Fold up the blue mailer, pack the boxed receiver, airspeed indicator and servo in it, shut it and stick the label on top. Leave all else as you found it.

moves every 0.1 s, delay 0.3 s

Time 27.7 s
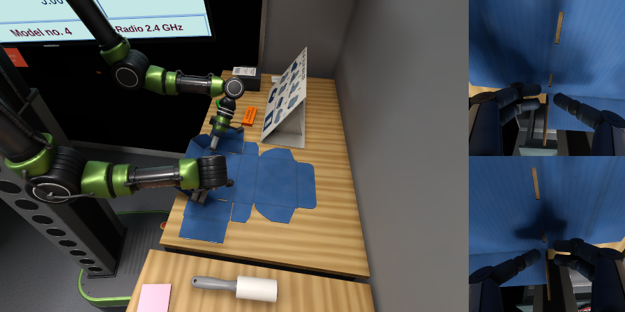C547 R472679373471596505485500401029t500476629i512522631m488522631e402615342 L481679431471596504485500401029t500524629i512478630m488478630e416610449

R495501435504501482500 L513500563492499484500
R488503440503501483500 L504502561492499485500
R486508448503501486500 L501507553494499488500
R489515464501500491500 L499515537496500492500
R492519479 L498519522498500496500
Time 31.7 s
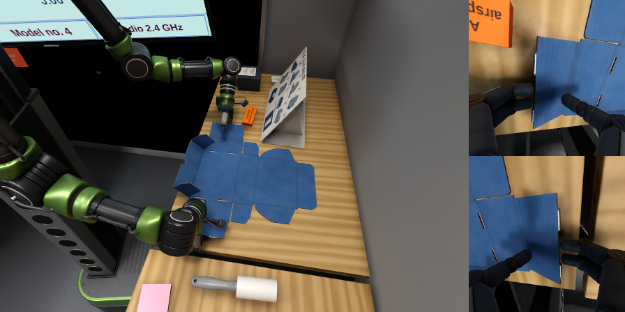C547 R474683342503598520485520403039t500471629i512527630m488527630e389616340 L492683459497598480485479403039t500529629i512473630m488473630e417609461

hold
R500500506 L498500493
R502499511501500500500 L499499486
R503493514 L498492483
R502485514503500499500 L498484483498500500500
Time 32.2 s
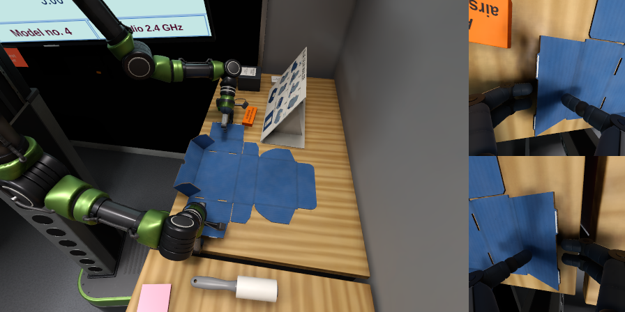C547 R474683342503598520485520403040t500471629i512527630m488528630e389616340 L492684459497598479485479403039t500529629i512472630m488472630e418608462

R501474516504499499500 L497474482496499500500
R501467520505498499500 L497467480495498500500
R502463525507497499500 L496463475493497501500
R502463529508496499500 L495463471492496501500
R502465532510495499500 L495465467490495501500
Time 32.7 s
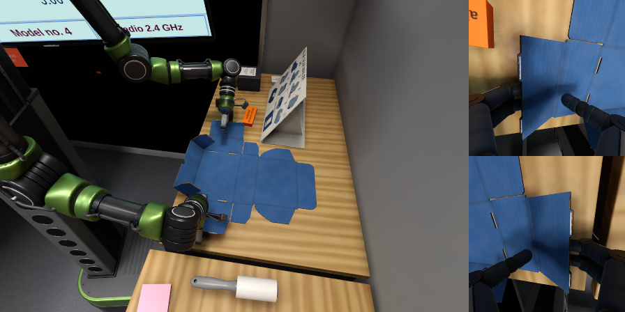C547 R475677349503597524486524404040t500471629i512528631m488528631e388616340 L492677451497597476486476404040t500529629i512472630m488472630e414610459

R503467534511494499500 L495467465489494501500
R503470536513492499500 L496470464488493501500m500501500
R502474537513491500500 L495474463487491501500
R502479538511489500500 L496479462489490500500m500502500
R502484538509489500500 L495484462491489500500
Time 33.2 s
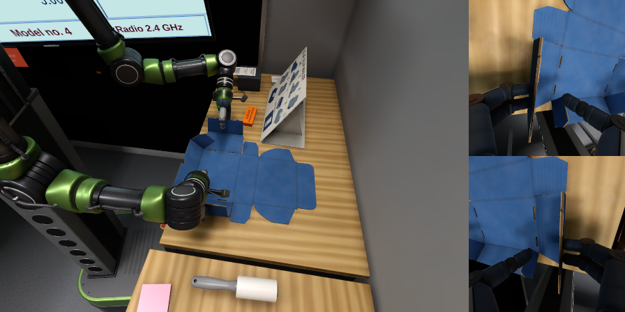C547 R477664360503594535492535407041t500471629i512529631m488528631e388616340 L490664440497594465492465407040t500529629i512472630m488471630e409612456

R502490536i500498499 L496489463494492500500m500503500
R502494534503496500500i500497499 L495494466
R502497530 L495497470
R502498524501499500500i500498500 L496498476
R501498511 L498498489
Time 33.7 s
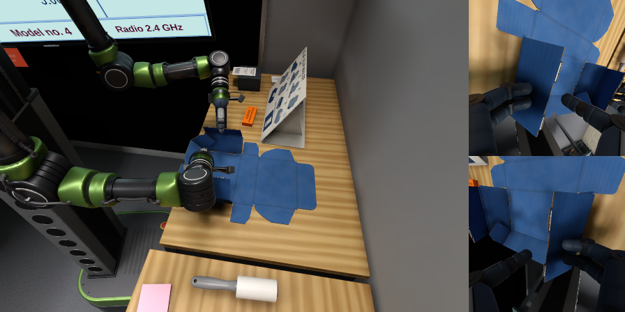C547 R478657376498589546504546411041t500471629i512529630m488528631e394615339 L489657425502589454504454411040t500529629i512472630m488472631e402614453

R499496498 L499497502
R497495482499502500500i500499501 L501495518501502499500
R496494470498505500500 L502494530502504499500
R495496463495507500500i500500501 L503496537505506500500
R495499461493507500500 L503498539507507500500m500499500
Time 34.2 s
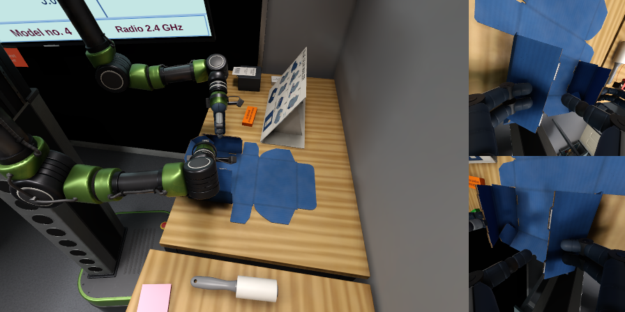C547 R479656381497588547505547412040t500471629i512527630m488528631e395615340 L488656419502588453505453412039t500529629i512472630m488473631e400614452

R495502462490507500500 L503502538510508500500
R498504465487507500500 L505503535513508500500
R514501469484507500500i500501500 L519501526516507500500
R532497473483507501500 L536496517518507499500
R552496479483506501500 L553496505517506499500
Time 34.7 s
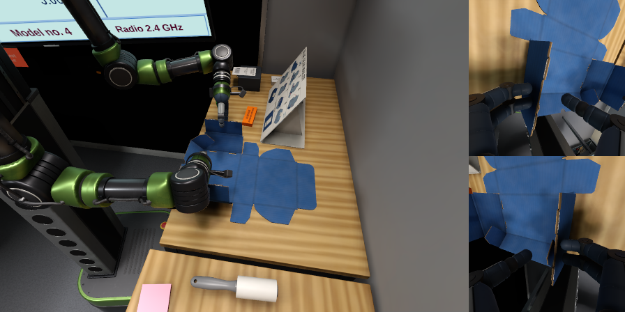C547 R477655365501593538496538407040t500471629i512527631m488528631e390616340 L490656435499593462496462407040t500529629i512472630m488472631e406613455

R562502485485506502500 L563502497515505499500
R562514490487505501500 L561516493513504499500
R553528493490504501500 L550530492510504498500
R533544496493502500500 L530545495507503498500
R514556498 L511556498
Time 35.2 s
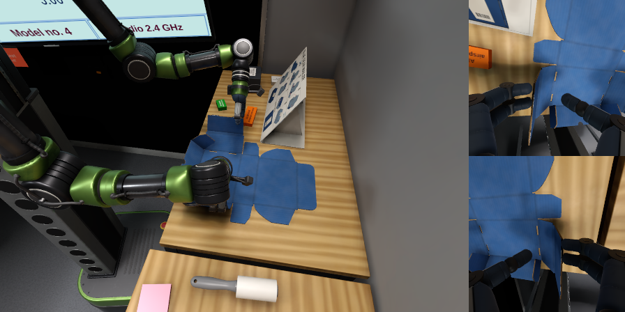C547 R494656357501598518488518402040t500471629i512528631m488528631e403614338 L507656438497598482488482402040t500529629i512472630m488472631e422607455

R500559500 L499558500
R495555500 L494553500
R495545501 L495542500
R496534500 L496533500
R498521500 L498520501
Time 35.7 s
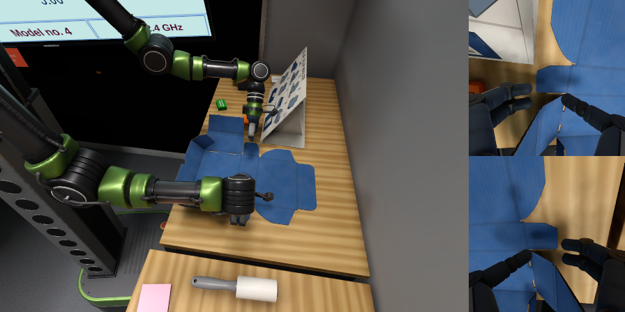C547 R504677355501599511485511402040t500471629i512528631m488528631e416612338 L517678437498599490485489402040t500529629i512472630m488472631e438598454

hold
hold
hold
hold
Lm500499501
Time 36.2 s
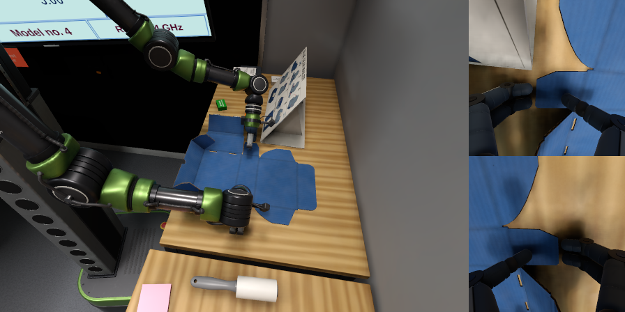C547 R504686355501599510485510402040t500471629i512528631m488528631e416611338 L516686437499599490485490402039t500529629i512472630m488473630e441596454

R499499503500501500500i500501500 L498500496i500499501
R499499507 L499499491
R499499509 L498499487500501500500m500499501
R499499509 L498499487m500499501
R500498508 L498499490
Ri500498500
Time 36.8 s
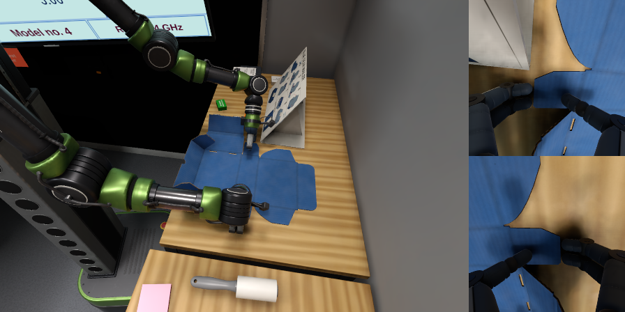C547 R504686356501599510484510402040t500471629i512528631m488528631e416611338 L516686436499600490485490402040t500529629i512472630m488472630e441596454

R499498504m500496499 L498499495i500504500m500504500
R499498503i500494499m500494499 L498498496i500506499m500506499
R499496502i500493498 L498497497i500507499m500507499
R499494502i500492498m500492498 L498494497i500508499m500508499
R499489503i500491498m500491498 L497490496i500509498m500509498
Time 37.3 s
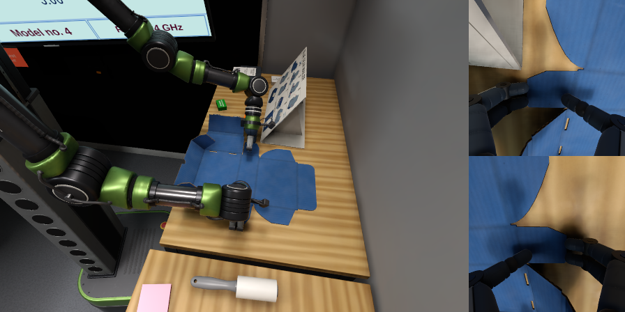C547 R504686358501600510484510402045t500471629i512533632m488533632e416611339 L516686434499600491484491402045t500529629i512467632m488467632e441596453

R499485504i500490498m500491498 L497485495i500510498m500510498
R500481506i500490497m500490497 L496481493i500511497m500510497
R500478509i500489497m500490497 L496478490m500511497
R501477513m500489497 L496477485i500512496m500512496
R501477518i500489497m500489497 L495477481i500512496
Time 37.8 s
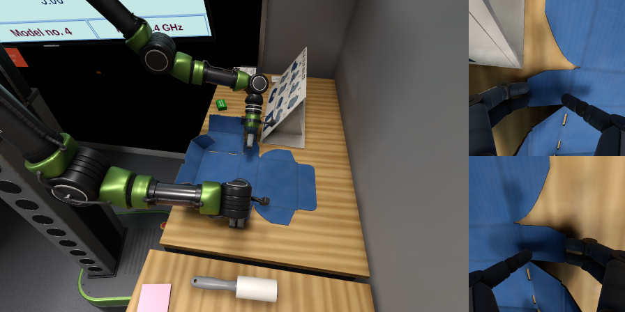C547 R504682358501600510484510402044t500471629i512532632m488532632e415612339 L516682433499600491484491402044t500529629i512468632m488468632e438598452

R502478522503500500500i500489497 L495479477497500501500i500512496m500512496
R502480526507500499500 L494481473493501502500i500511497
R502484529510498499500m500493499 L494485470489498502500
R502488530512494499500 L495488468487495502500i500504501m500504501
R501491531513491499500i500500501m500500501 L496491468487491502500i500500502m500500502
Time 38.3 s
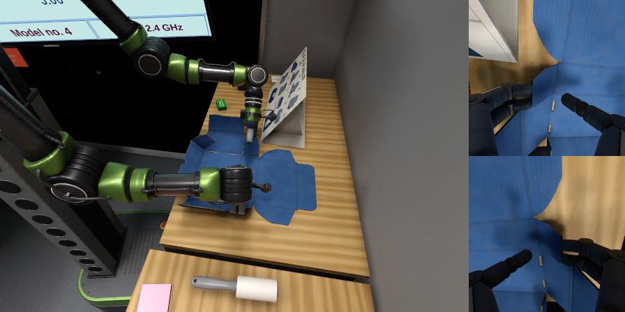C547 R505671364502599512484512402036t500471629i512523628m488523628e415612340 L515672427499599489484489402035t500529629i512477627m488477627e434601450

R500495531513489499500i500502502m500503502 L496495468487489501500i500497503m500497503
R500499530513488499500i500504502m500507502 L496499469487488501500i500495502m500495503
R500503529513487500500i500505502m500507502 L496504471487487500500i500493502m500495503
R500510524513489500500i500505502 L497510476487489499500i500494501m500494502
R501517517513494500500i500505502 L497518483487493499500m500495502
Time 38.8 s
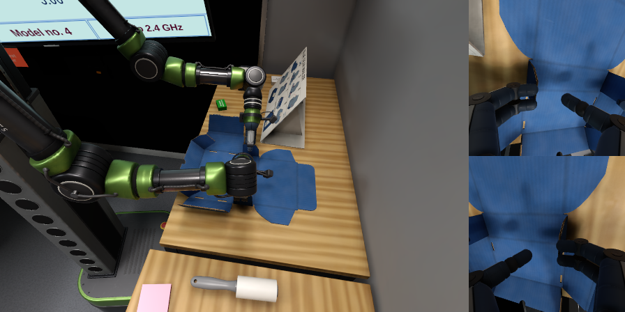C547 R506668377501596528495528404035t500471629i512522629m488523629e418611341 L514669414498596472495472404033t500529629i512479629m488478629e430603449

R500522511512497500500 L498522489488497499500m500495501
R501522509510499500500i500504501 L498522491490499499500m500495501
R500520508507500500500i500503501 L498519492493500499500i500499500
R500517507i500503501 L498516494
R499512504 L497512496498500500500
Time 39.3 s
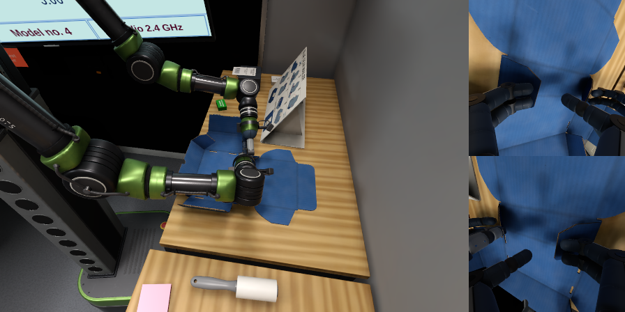C547 R507675385498590544505544410040t500471629i512527631m488528630e425608341 L513675407502590456504456410039t500529629i512473630m488472631e430604449

R499507502
R499502501500500500500i500501500
Lm500500499
hold
hold
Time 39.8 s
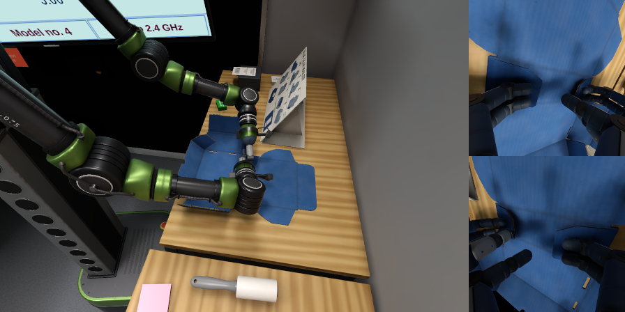C547 R507680386498588547504547412040t500471629i512529631m488528630e428607341 L513680405502588453504453412040t500529629i512472630m488470631e432602449

Ri500500499 Lm500501500
R499499499499500500500t500504500i500496499m500496500 L499498500501500500500t500496500i500504500m500504500
R499494496496502500500t500505500i500495500m500495500 L500494504504502500500i500505500
R499489492492504501500m500495500 L500489508508504501500t500496500m500505500
R498486489489506501500t500505500i500495500m500495500 L500486511511506501500t500496500i500505500m500504500
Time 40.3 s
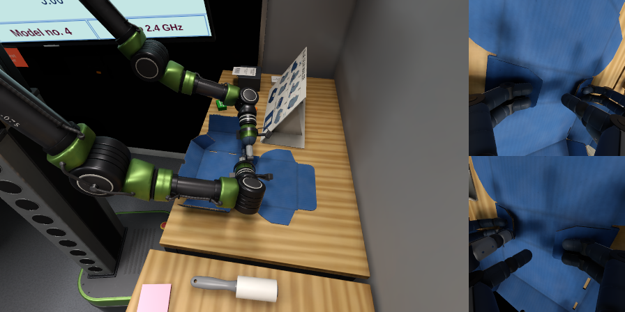C547 R507680386498588547504547412039t500471629i512529630m488527630e428607341 L513680405502588453504453412039t500528629i512473630m488472630e432602449

R498487487487506502500t500505500i500495500m500495500 L500486513513506502500t500496500i500505500m500504500
R498490485487506502500i500495500m500495500 L500490514514506502500t500496500i500505500m500504500
R498493484487505503500t500504500i500495500m500495500 L500493515514506502500t500496501i500505501m500504501
R498496484487505503500t500504500i500495500m500495500 L500496516514507502500t500496501i500505501m500504501
R499498484487505503500t500504500i500495500m500495500 L500498516514507502500t500495500i500505500m500504500
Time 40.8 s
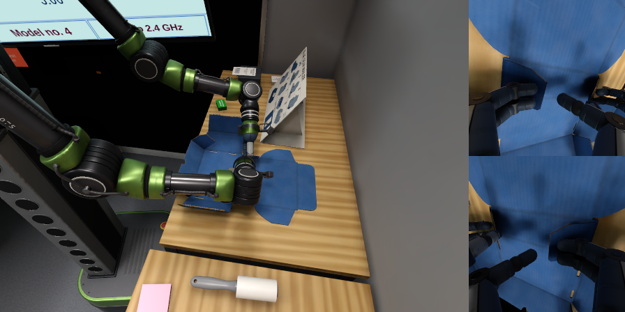C547 R507676383499593536498536407025t500479629i512522630m488520630e423609342 L513676409498593464499464407026t500522629i512480630m488478630e432602448

R498500483487505504500t500504500i500495500m500495500 L501499516513506503500t500495500i500505500m500505500
R498500483487505505500t500504500i500495500m500495500 L501500516513506503500t500495500i500505500m500505500
R498501483487504507500t500504500i500495500m500495500 L501501517513506505500t500495500i500505500m500505500
R499503483488504508500t500504500i500495500m500495500 L502502517513506506500t500495500i500505500m500505500
R500504483490503509500t500504500i500495500m500495500 L503503516512505507500t500495500i500505500m500505500
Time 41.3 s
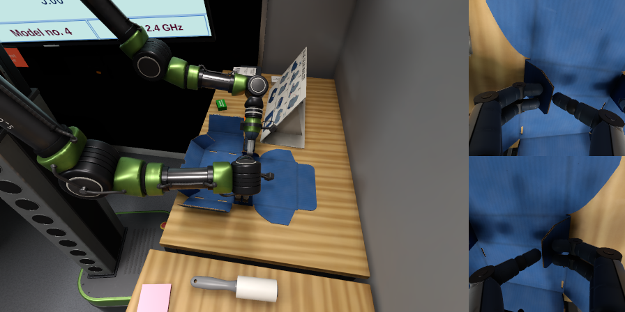C547 R506675375496598519490518402013t500484629i512515630m488513630e421610342 L514675415493598483491483402013t500515630i512487631m488484630e435600447

R501504485492502509500t500504500i500495500m500495500 L503504514510504507500t500495500i500500499m500505500
R500503489t500504500i500495500m500496500 L502503510507503505500t500501500i500499500m500505500
R500501494497500503500t500501500i500501500m500499500 Lm500505500
Rt500507495i500496497m500495496 Lt500496498i500503499m500502499
Rt500513490i500491494m500490493 Lt500487492i500509496m500506496
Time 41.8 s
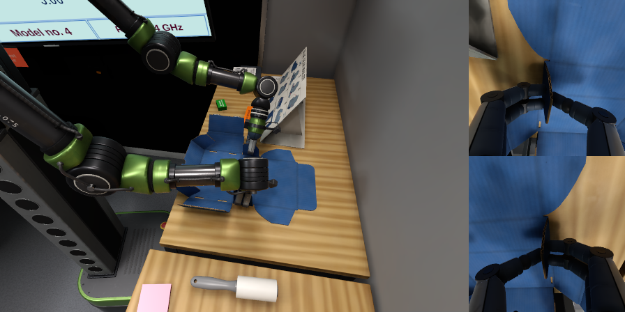C547 R506676369485599505484502401001t500489629i512508630m488507631e426608342 L515677422484599500485498401001t500509630i512491631m488491631e444594446

Rt500517486i500487491m500486490 Lt500480486i500514492m500510493
Ri500488493 Lt500482485i500514491m500513491
Rt500516488i500488493m500485491 Lt500483486m500514491
Rt500515489 Lt500483487
hold
